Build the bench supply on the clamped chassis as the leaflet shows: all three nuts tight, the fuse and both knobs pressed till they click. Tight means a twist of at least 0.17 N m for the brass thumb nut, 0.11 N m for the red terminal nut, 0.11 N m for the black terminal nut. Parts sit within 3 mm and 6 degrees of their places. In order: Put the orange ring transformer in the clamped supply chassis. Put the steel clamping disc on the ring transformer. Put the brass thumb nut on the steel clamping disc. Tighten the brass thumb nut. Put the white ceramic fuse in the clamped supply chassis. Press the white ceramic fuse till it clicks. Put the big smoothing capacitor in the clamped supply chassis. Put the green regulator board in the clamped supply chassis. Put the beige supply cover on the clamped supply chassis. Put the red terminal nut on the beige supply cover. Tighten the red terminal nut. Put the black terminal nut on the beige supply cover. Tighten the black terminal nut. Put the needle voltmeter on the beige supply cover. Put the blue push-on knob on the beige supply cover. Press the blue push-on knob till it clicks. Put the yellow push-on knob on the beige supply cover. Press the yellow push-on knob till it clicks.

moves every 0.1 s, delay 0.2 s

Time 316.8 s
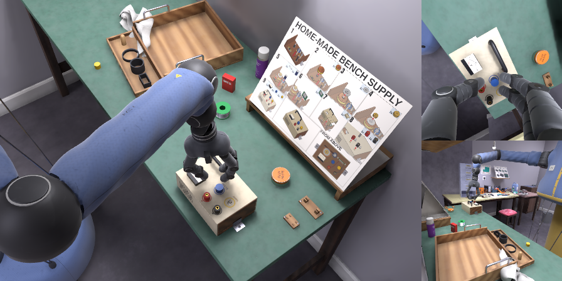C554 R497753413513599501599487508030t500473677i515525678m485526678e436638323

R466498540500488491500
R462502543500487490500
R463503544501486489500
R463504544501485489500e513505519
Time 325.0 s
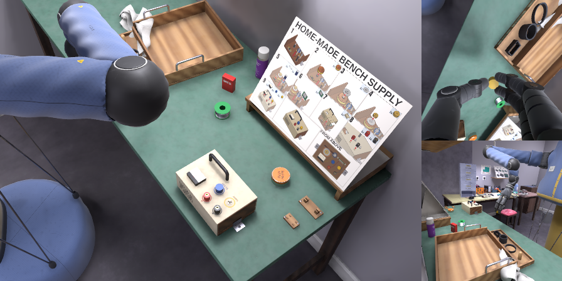C554 R441757486539588527541456580011t500483676i515515677m485517677e461642376

R533498458503519501500
R533497458503519503500
R533497458502518504500
R533496458502518505500e478498452
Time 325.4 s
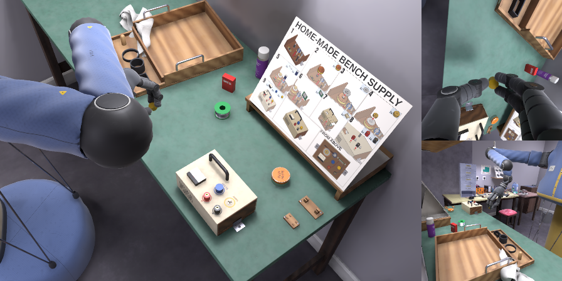C554 R455756467546587521561453564011t500483676i515515677m485517677e455642355

R534496459501517506500e478494457
R534496459501517508500e478497460
R534496458500517509500e479498464
R535496457500517510500e481497470
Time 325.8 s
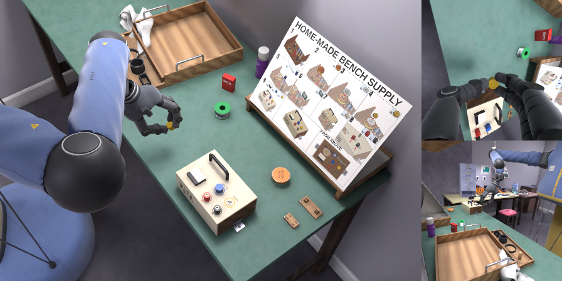C554 R470755449542590512579457544011t500483676i515515677m485517677e446640337

R535496458500516510500
R535496458500515510500
R535497458499515510500
R535497457499514511500e492499489
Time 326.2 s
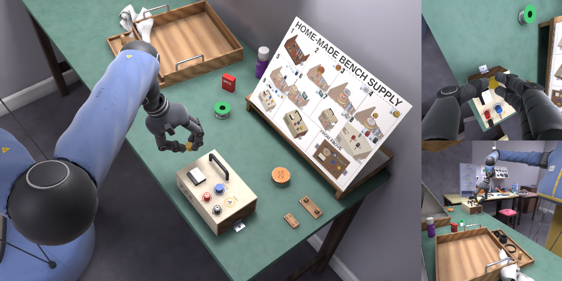C554 R484754430530595504592470523011t500483676i515515677m485517677e438639326

R535497458499513510500e494498492
R534497458499512509500e496498495
R529500463499510508500
R525501469500508506500
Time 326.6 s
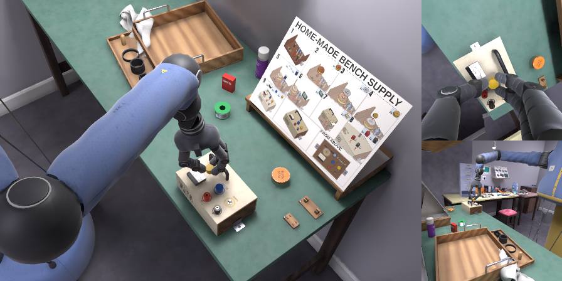C554 R499754411515599500599485504011t500483676i515515677m485517677e435639322

R518505477500505504500
R513507484499504503500
R506510493
R501511499
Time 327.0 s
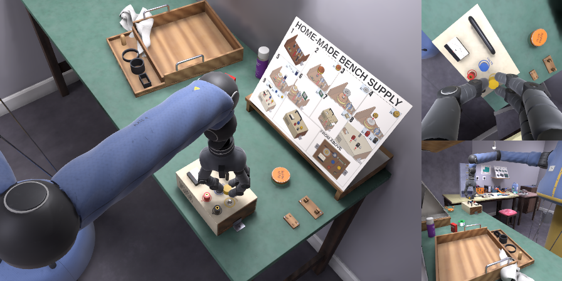C554 R507755400506600499600493494011t500483676i515515677m485517677e435640321

R498507500
hold
R499498501
hold
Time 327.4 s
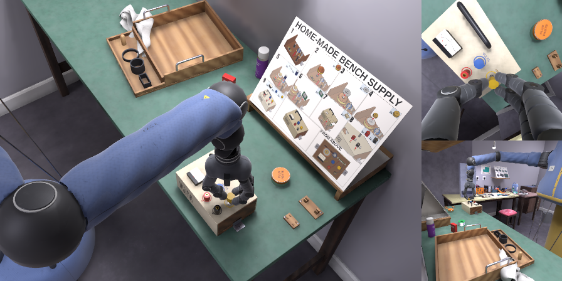C554 R509760397505600498600495492011t500483676i515515677m485517677e436642322

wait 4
R498498501
R498497501
hold
hold
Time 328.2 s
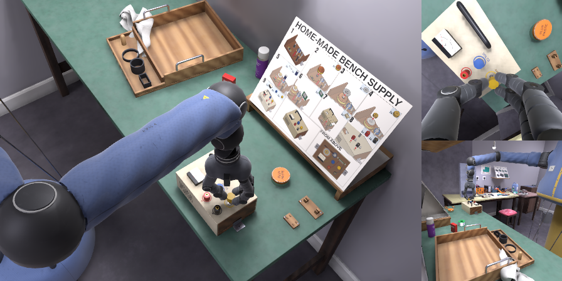C554 R509760398505600498600495492011t500483676i515515677m485517677e436642323

hold
R498501501
R497504501
R497504501
R498502501
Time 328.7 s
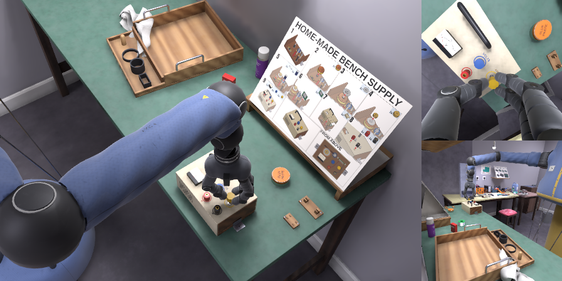C554 R509760398505600498600495492011t500483676i515515677m485517677e436643323

R499500501e502499503
R499500501
hold
R498500500
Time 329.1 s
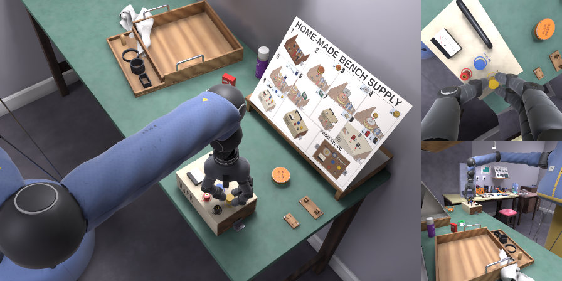C554 R509762398505600498600495492011t500483676i515515677m485517677e437642323

R499500500t500505498
R499501501
R499501501
R498502501
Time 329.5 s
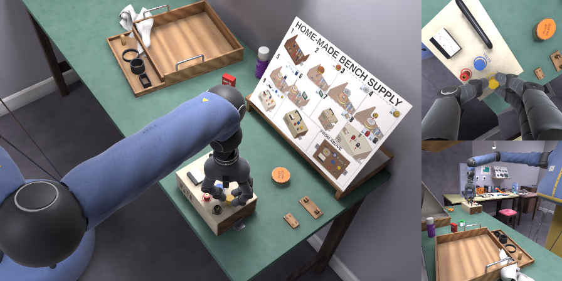C554 R509762398505600498600495492011t500483676i515515677m485517677e437642323

R498502501
R498501501
R499500501
hold
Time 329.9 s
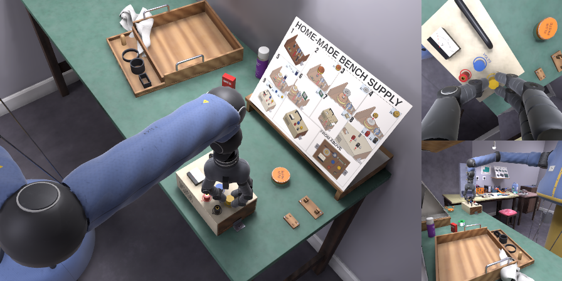C554 R509764398505600498600495492011t500483675i515515677m485517677e437643323

hold
hold
Rt500503499i500498500m500498500
Rt500499500i500499500m500499500
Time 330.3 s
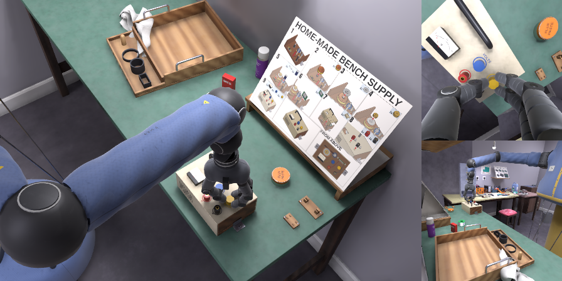C554 R509764398505600498600495492011t500483675i515515677m485517677e437643323

Rt500498500i500501500m500501500
Rt500497500i500503500m500503500
hold
hold
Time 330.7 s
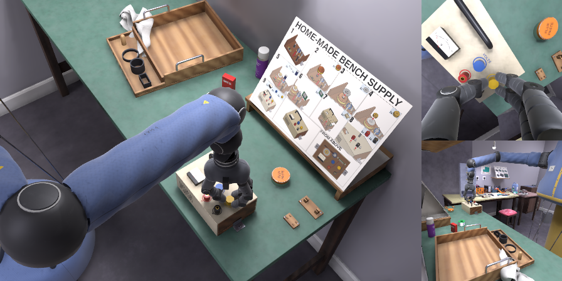C554 R509764398505600498600495492013t500482676i515516678m485518678e437643323

Rt500498500i500503500
Rt500498501
R498497500t500498501m500501500
R498496500
R499493501501500501500t500499500i500501500
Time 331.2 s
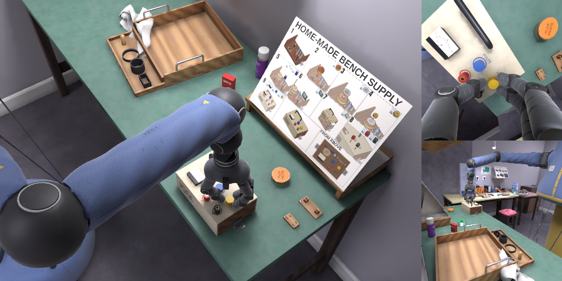C554 R509764398505600498600495492020t500478676i515521678m485521678e437643323

R500490501502500504500
R500489500501500505500
R500490500
R500493501500500501500
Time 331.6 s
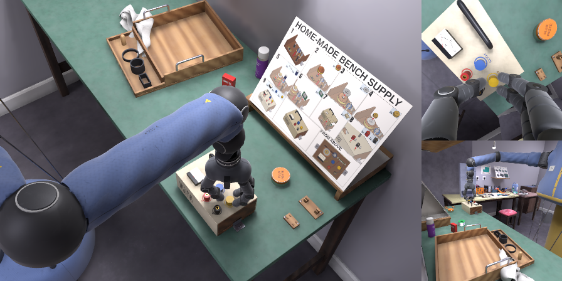C554 R509761398501600500600499492022t500477676i515521678m485521678e437642324

hold
hold
hold
Rt500504500i500495500m500496500
hold
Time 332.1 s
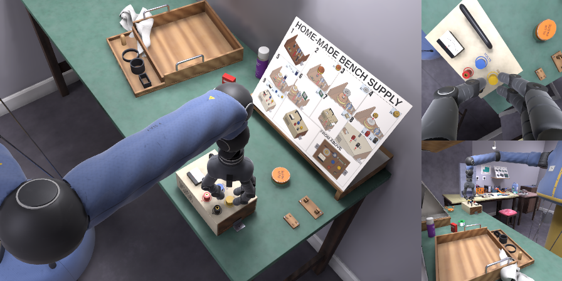C554 R509760398500600500600500492022t500477676i515521678m485521678e437642324

Rt500504500i500495500m500496500
Rt500504500i500495500m500495500
Rt500504500i500495500
Rt500504500i500495500m500495500
Rt500504500i500495500m500495500
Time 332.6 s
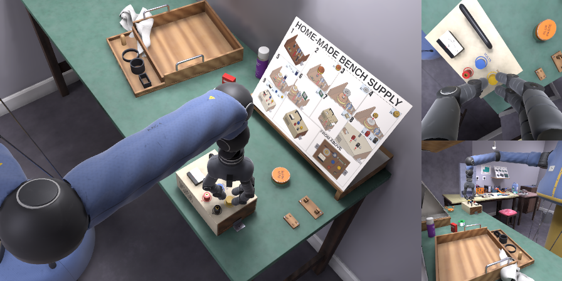C554 R509760398500600500600500492010t500483676i515515678m485516678e437642324

Rt500504500i500495500m500495500
Rt500504500i500495500m500495500
Rt500504500m500496500
Rt500502499i500498499m500498499
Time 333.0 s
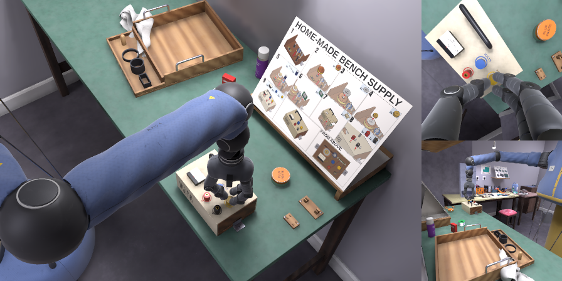C554 R509760398500600500600500492001t500487676i515510678m485511678e437642324

Rt500511495i500491496m500492496
Rt500519490i500484492m500485493
R499500500t500525486i500479489m500480490
R499501500t500518490i500485492m500486493
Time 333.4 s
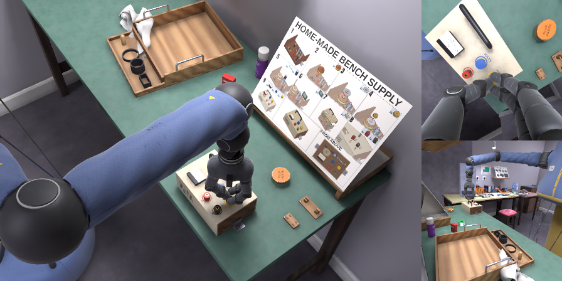C554 R509760398500600500600500492000t500494674i515504677m485505676e437642324

R498502501t500512494i500490495m500491496
R498502501t500505497i500495498m500496498
R499503501t500499500i500499500m500501501
R499506501t500509495i500492496m500493497
